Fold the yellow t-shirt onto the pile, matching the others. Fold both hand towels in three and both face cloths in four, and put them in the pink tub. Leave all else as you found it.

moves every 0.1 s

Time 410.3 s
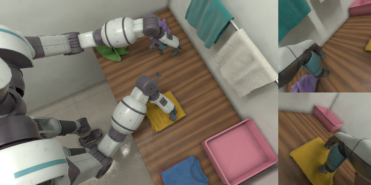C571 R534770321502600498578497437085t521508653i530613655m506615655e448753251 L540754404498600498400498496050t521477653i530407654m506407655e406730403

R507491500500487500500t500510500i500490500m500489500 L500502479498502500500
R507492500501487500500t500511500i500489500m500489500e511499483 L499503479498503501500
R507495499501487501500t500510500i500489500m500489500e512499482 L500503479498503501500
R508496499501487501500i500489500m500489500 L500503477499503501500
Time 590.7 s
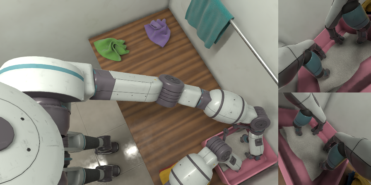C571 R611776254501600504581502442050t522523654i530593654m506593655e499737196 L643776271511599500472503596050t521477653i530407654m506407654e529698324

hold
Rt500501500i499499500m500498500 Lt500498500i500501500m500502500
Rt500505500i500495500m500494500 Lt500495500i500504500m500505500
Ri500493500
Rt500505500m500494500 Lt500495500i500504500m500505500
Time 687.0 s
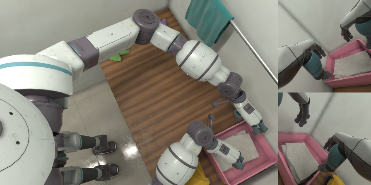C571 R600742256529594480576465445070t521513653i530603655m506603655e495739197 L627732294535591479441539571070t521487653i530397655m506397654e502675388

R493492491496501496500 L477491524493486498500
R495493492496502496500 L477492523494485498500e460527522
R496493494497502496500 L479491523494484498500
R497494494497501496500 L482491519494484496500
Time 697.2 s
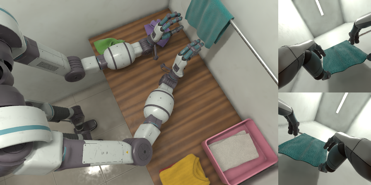C571 R571711385578468554473405482070t521513653i530603655m506603655e494720264 L550713425590468529530595509070t521487653i530397655m506397654e407746374

R518501510503500496500 L518501510502500494500
R519500510502500497500 L519500511502501496500
R519499510502501498500 L519499510501500497500
R520499510502501498500 L518499510501500498500
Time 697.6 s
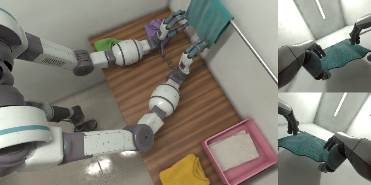C571 R580710390575459552466409477070t521513653i530603655m506603655e495716278 L558713430587459527539591512070t521487653i530397655m506397654e420739380

R518499509 L517499509501500498500
R512499506 L511499507
R504500502500500500500 L505500502
hold
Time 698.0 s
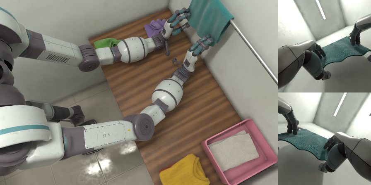C571 R585710393575458552465409477070t521513653i530603655m506603655e496713287 L563713433586457527541590513070t521487653i530397655m506397654e427734383

hold
hold
hold
hold
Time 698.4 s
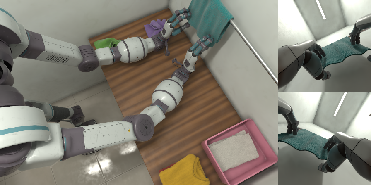C571 R584710392575458552465409476070t521513653i530603655m506603655e496713286 L563713432586458527540591513070t521487653i530397655m506397654e427735383

L500501500
L500501500
hold
hold
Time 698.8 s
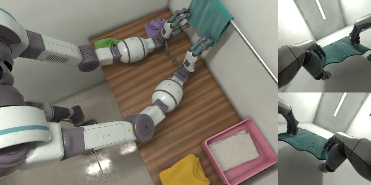C571 R584710392575458551465409476070t521513653i530603655m506603655e496713286 L563713432586458527540591513070t521487653i530397655m506397654e427734383

hold
hold
hold
hold
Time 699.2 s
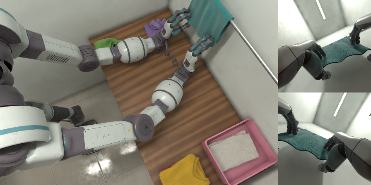C571 R585710392575458551465409476070t521513653i530603655m506603655e496713286 L563713433586458527540591513070t521487653i530397655m506397654e427734383

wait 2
Rt500504500i500498500m500498500 Lt500496500i500502500m500502500
Rt500507500i500495500m500495500 Lt500493500i500505500m500505500
Rm500495500 Li500505500
Ri500495500m500495500 Lt500495500i500505500m500505500
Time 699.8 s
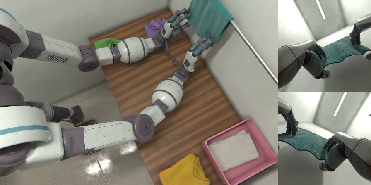C571 R585710392575458551465409476060t521519653i530599655m506599655e496713286 L563713433586458527540591513059t521481653i530401655m506401654e427734383

Rt500503500i500495500m500495500 Lt500497500i500505500m500505500
Rt500503500i500495500m500495500 Lt500497500i500505500m500505500
Rt500503500i500495500m500495500 Lt500497500i500505500m500505500
Rt500504500i500495500m500495500 Lt500496500i500505500m500505500
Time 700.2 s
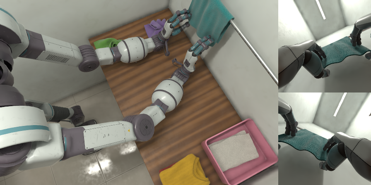C571 R585710392575458551465409476050t521522653i530593655m506593655e496713286 L563713433586458527540591513050t521478653i530407655m506407654e427734383

Rt500504500i500495500m500495500 Lt500496500i500505500m500505500
Rt500504500i500495500m500495500 Lt500496500i500505500m500505500
Rt500504500i500495500m500495500 Lt500496500i500505500m500505500
Rt500504500i500495500m500495500 Lt500496500i500505500m500505500
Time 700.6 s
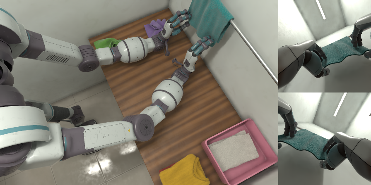C571 R585710392575458551465409476041t522526653i530587655m506587655e496713286 L563713433586458527540591513040t522474653i530413655m506413654e427734383

Rt500504500i500495500m500495500 Lt500496500i500505500m500505500
Rt500505500i500495500m500495500 Lt500496500i500505500m500505500
Rt500505500i500495500m500495500 Lt500496500i500505500m500505500
Rt500505500i500495500m500495500 Lt500496500i500505500m500505500
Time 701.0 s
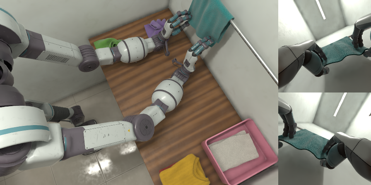C571 R585710392575458551465409476028t522532653i529580655m506580655e496713286 L563713433586458527540591513028t522468653i530420655m506420654e427734383

Rt500505500i500495500m500495500 Lt500495500i500505500m500505500
Rt500505500i500495500m500495500 Lt500495500i500505500m500505500
Rt500505500i500495500m500495500 Lt500495500i500505500m500505500
Rt499505500i500495500m500495500 Lt499495500i500505500m500505500
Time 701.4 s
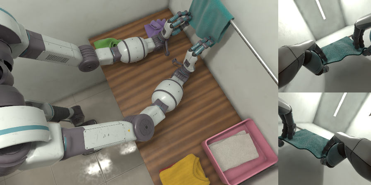C571 R585710392575458551465409476016t522538653i529574655m506574655e496713286 L563713433586458527540591513016t522463653i530426655m506426654e427734383

Rt499505500i500494500m500495500 Lt499495500i500505500m500505500
Rt500505500i500494500m500494500 Lt500495500i500505500m500505500
Rt500506500i500494500m500494500 Lt500495500i500506500m500505500
Rt500506500i500494500m500494500 Lt500495500i500506500m500505500
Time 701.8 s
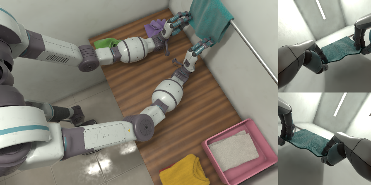C571 R585710392575458551465409476003t521544654i529567655m506567655e496713286 L563713433586458527540591513004t521457653i530432655m506432655e427734383

Rt500506500i500494500m500494500 Lt500495500i500506500m500505500
Rt500506500i500494499m500494500 Lt500495500i500507499m500505500
Rt500508499 Lt500494500m500505500
Rt501511497i500491497m500496498 Lt500492499
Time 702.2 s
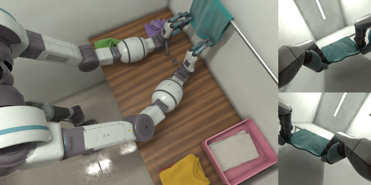C571 R585710392575458551465409476000t521545655i530566656m506563656e496713286 L563713433586458527540591513000t521455654i530435656m506437655e427734383

Rt502524491i499483493m501491495 Lt501488497i499509497m500503499
Rt504535485i498476489m501488493 Lt502476491i499517493m501507496
Rt504537484i498475489m501487493 Lt504465485i498524489m501511493
Lt504464485i498525489m501512494
Lt504465485m501511494
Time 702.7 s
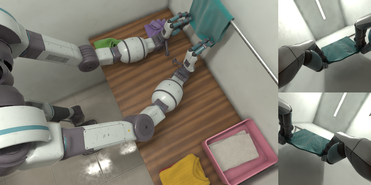C571 R585710392575458551465409476000t521547654i531563655m506561655e496713286 L563713433586458527540591513000t522453654i531436655m505439654e427734383

R499499500 L499500500
L499499500
hold
hold
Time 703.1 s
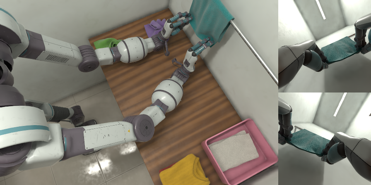C571 R584710392575458551465409476000t520547654i531562655m506561655e496713286 L563713433586458527540591513000t522453654i531437655m505440654e427735383

R499500499 L499500500
hold
R499499499 L499499499
hold
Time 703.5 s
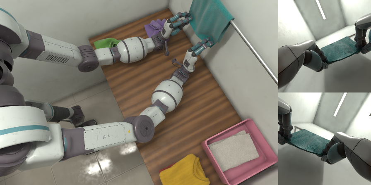C571 R584710392575458551465409477000t520547654i531562655m506561655e496713285 L562713433587458527540591513000t522453654i531437655m505440654e426735383

hold
hold
R499500500 L499500500
hold
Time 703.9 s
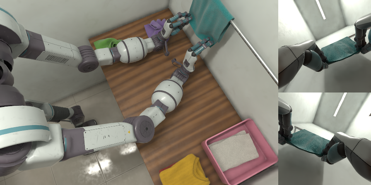C571 R584709392575458551465409476000t520547654i531562655m506561655e496714285 L562712432586458527540591513000t522453654i531437655m505440654e426735383

R499499500
R499499500 L500499499
hold
L499500500
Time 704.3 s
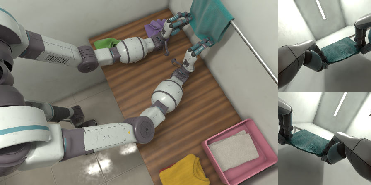C571 R583709392575458551465409476000t520547654i531562655m506561655e496714284 L562712432586458527540591513000t522453654i531437655m505440654e426735382

R499500500 L499500500
hold
R499499499
L499500500
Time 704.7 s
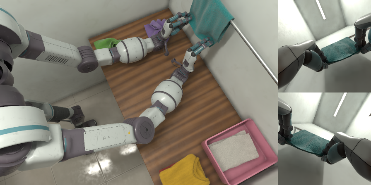C571 R583709392575458551465409476000t520547654i531562655m506561655e496714284 L562712432586458527540591513000t522453654i531437655m505440654e425736382

hold
R499500500 L499499500
hold
hold
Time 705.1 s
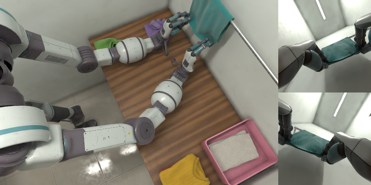C571 R583709392575458551465409476000t520547654i531562655m506561655e496714283 L561712432587458527540591513000t522453654i531437655m505440654e425736382

R500500499 L499500499
hold
R499499500 L500499499
R499499500
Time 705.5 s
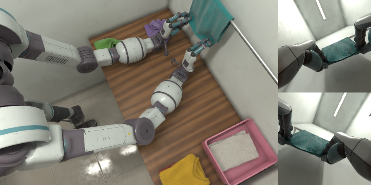C571 R582709392575458551465409476000t520547654i531562655m506561655e496714283 L561711432587458527540591513000t522453654i531437655m505440654e425736382

L500499500
hold
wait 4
R499500500 L499499499
hold
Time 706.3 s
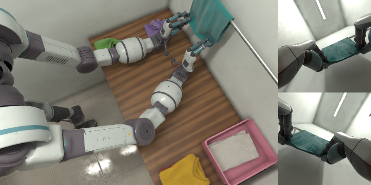C571 R582709392575458551465409476000t520547654i531562655m506561655e496714282 L561711431586458527540591513000t522453654i531437655m505440654e424736382

hold
hold
hold
R491497496498500503500 L492496498499500504500
R482494493496501507500 L484492496497501507500
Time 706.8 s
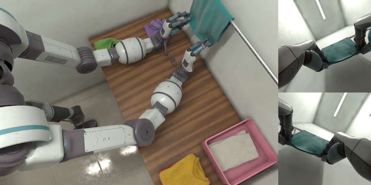C571 R581708392575459552466409477000t520547654i531562655m506561655e496715279 L560711432587460527538591512000t522453654i531437655m505440654e422738381

R476493489495500508500 L477490493497501509500
R475492490495499508500 L477489492497501509500
R478495491494499508500 L479493494497501510500
R480499493493500509500 L481498495497501511500
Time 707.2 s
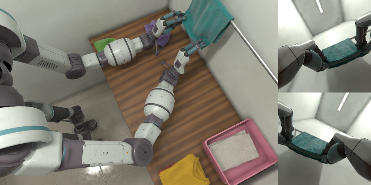C571 R572706387580474554479403485000t520547654i531562655m506561655e494719260 L552707429593474527525597507000t522453654i531437655m505440654e405747377

R481500493493499509500 L481499496497500511500
R480500493493499509500 L481499495497500511500
R481501493494499509500 L481499495497501510500
R483502495494499509500m501489494 L483501496497501510500
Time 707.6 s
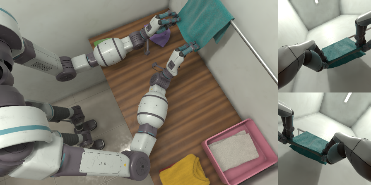C571 R564707385582491556492400495000t520547654i531562655m506561655e491722247 L544707427596491527509600503000t522453654i531437655m505440654e390751376

R486505496494499508500 L486504498497500510500
R488506497494499508500 L488504499497500510500
R490507497495499508500 L490506499497501509500
R492506498495499507500 L492506499498501508500
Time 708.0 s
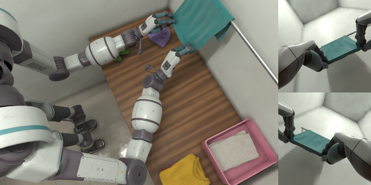C571 R559710383582506557505400503000t520547654i531562655m506561655e487724240 L539710426596506526495600498000t522453654i531437655m505441654e380753377

R495504499 L495504499499500505500
L498501500
hold
hold
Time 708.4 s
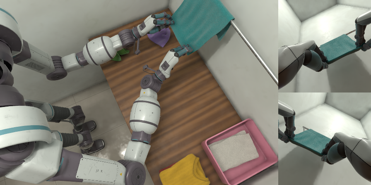C571 R557711383581510557508400506000t520547654i531562655m506561655e486724238 L538711426596510526490599497000t522453654i531437655m505441654e378753378

hold
B497498500
R500500500500500501500 B489493500
B477487501
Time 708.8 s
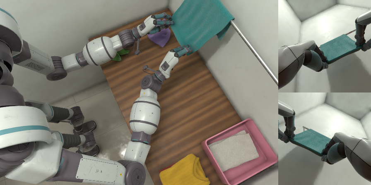C571 R557712382581511557509401506000t520547654i531562655m506561655e485724237 L537712425596510526490599497000t522453654i531437655m505441654e377753376

R497497496500500500500 B465480501
R496496495 B456475502
B449471502
B445469502
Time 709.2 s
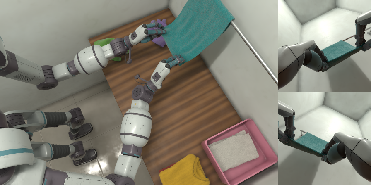C571 R544711366581511558508401506000t520547654i531562655m506561655e474724221 L524711409596510527490599497000t522453654i531437655m505441654e365753360

B443468502
B445468502
B448470502
B454474502
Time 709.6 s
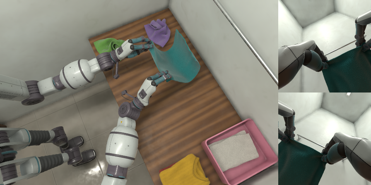C571 R528711345581510558508401506000t520547654i531562655m506561655e459724200 L508711387596510527490600497000t522453654i531437655m505441654e349753338

B462479502
B473485501
B484491500
hold
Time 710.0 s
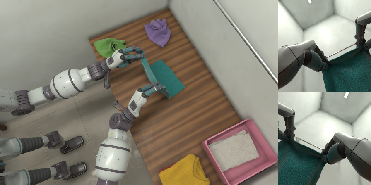C571 R519710333580510559508401506000t520547654i531562655m506561655e451724188 L498710376596510528491600497000t522453654i531437655m505441654e340753326

hold
hold
hold
hold
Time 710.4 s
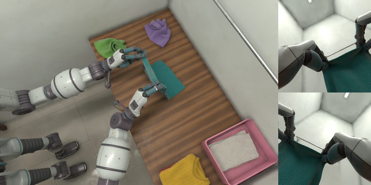C571 R520712335580511559509401506000t520547654i531562655m506561655e451724189 L500712377596510528490599497000t522453654i531437655m505441654e340753326

hold
hold
hold
hold
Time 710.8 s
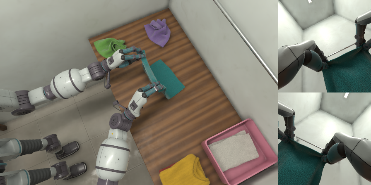C571 R520711334580511559508401506000t520547654i531562655m506561655e450724188 L499711376596510528490599497000t522453654i531437655m505441654e340753326

hold
hold
hold
hold
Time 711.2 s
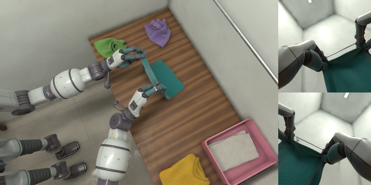C571 R520711334580511559508401506000t520547654i531562655m506561655e450724188 L499711376596510528490599497000t522453654i531437655m505441654e340753326

hold
hold
hold
hold
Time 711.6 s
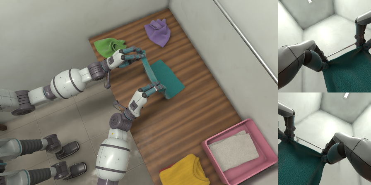C571 R520711334580511559508401506000t520547654i531562655m506561655e451724188 L499711377596510528490599497000t522453654i531437655m505441654e340753326

hold
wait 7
R493501497498500503500 L493501497499500504500
R485502494495500507500 L485502494498501508500
R480502492494500508500 L480501493497501510500
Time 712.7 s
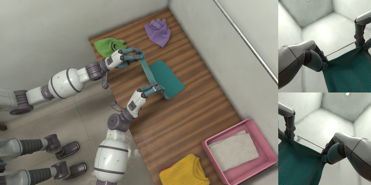C571 R517712333580517558513401510000t520547654i531562655m506561655e449725186 L497712375595516527485599496000t522453654i531437655m505441654e336753327

R480501492494499508500 L480501493497501510500
R481503492493499509500 L481503493497501511500
R482503492493500509500e497498485 L482505493498501511500
R480504492493500509500e499496486 L481504493497501511500
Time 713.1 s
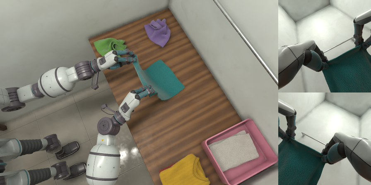C571 R510713330577530557524405518000t520547654i531562655m506561655e446725179 L489713373592530525471595492000t522453654i531437655m505441654e325753332

R479505492493499510500 L479504493497501512500
R479505491492499510500 L478504492497501512500
R478504492492500510500 L478505492497501513500
R478505492492500511500 L479506492497502513500
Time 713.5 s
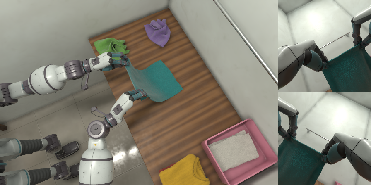C571 R499717326570548552538412529000t520547654i531562655m506561655e446724174 L479717369585548522453588488000t522453654i531437655m505441654e314750338

R478506492492500511500e506492492 L478506492496502513500
R478507492491499511500 L478507492496501514500
R478507491491499511500 L478507492497500514500
R479507491492500511500 L478507492497500513500
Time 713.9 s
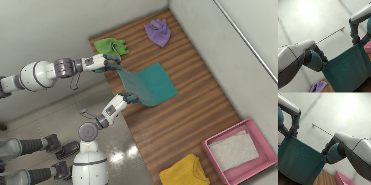C571 R489720322561564546551424539000t520547654i531562655m506561655e448721171 L470720365574564518437576485000t522453654i531437655m505441654e306746346

R479507492492500511500 L478508492497500513500
R479507493492500511500 L480508493497500513500
R480508493492500510500e506495503 L481509493497501513500
R481509493492500510500e506496504 L481509493497501512500
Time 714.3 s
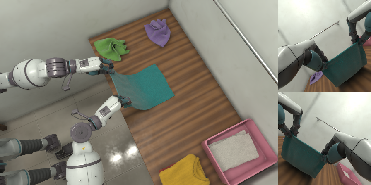C571 R481724319551576540561435546000t520547654i531562655m506561655e449720171 L461724362563576515426565482000t522453654i531437655m505441654e301743351

R482508493492500509500e505497505 L482508493497500512500
R483509494492500509500e503500505 L482509493497500512500
R483508494493500509500e503500506 L483508494497500511500
R484509494493500509500e502500505 L484509495498500511500
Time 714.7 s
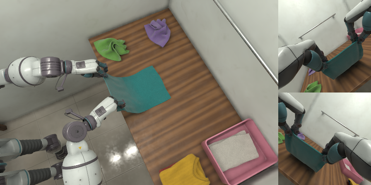C571 R472728316539587530569451553000t520547654i531562655m506561655e450719173 L452728358548587511416550480000t522453654i531437655m505441653e299741355

R485508495494500508500e502500505 L485509495498500510500
R491504497496500505500 L491505497499500507500
hold
L500499500
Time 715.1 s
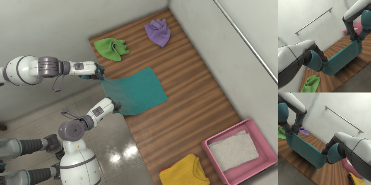C571 R467731314533591525572459556000t520547654i531562655m506561655e451720175 L448731357540591510411541479000t522453654i531437655m505441653e299739358

hold
hold
hold
hold
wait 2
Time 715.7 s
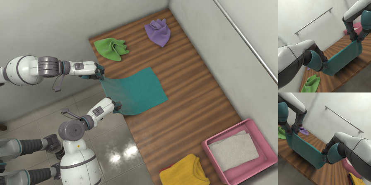C571 R468731314533591525572459556000t520547654i531562655m506561655e451719175 L448731357540591510411541479000t522453654i531437655m505441653e299739358

R494501496500500502500 L494501497498500501500
R488502492500500503500 L488502493497500502500
R486502490500500504500 L485503492497500502500
R487503491500500504500 L486503493497500503500
